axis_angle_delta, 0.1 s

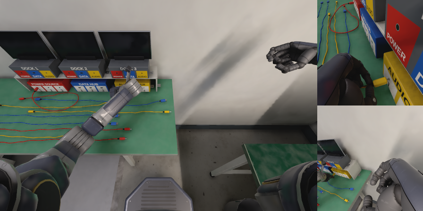R 475 -383 1141, -16 81 -56, 98 19 0, 11, tips 17 29 107, 18 66 108, 6 43 74, -10 40 66, -22 39 60. L 621 228 826, 51 0 -86, 3 -100 2, 0, tips 16 -38 105, 19 -53 108, 7 -44 71, -10 -41 64, -21 -40 58. Base. Head 0 54. Camera 105 -1 1416, 59 0 -81, 0 -100 0

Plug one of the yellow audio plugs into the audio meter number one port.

right position: 0.1 0.0 0.0; rotation: -0.69 0.72 0.03 0.2; gripper: 1.2; thumb: 0.0 0.0 0.0; index: 0.0 -0.1 0.0; middle: 0.0 0.0 0.0; ring: 0.0 0.0 0.0; little: 0.0 0.0 0.0
left position: 1.0 -0.2 0.1; rotation: -0.51 -0.26 0.82 1.8; thumb: 0.3 -1.4 -0.8; index: 0.3 1.5 -1.0; middle: 0.0 0.0 -0.3; ring: 0.0 0.0 -0.2; little: 0.1 0.0 -0.1
head: -0.2 -0.1
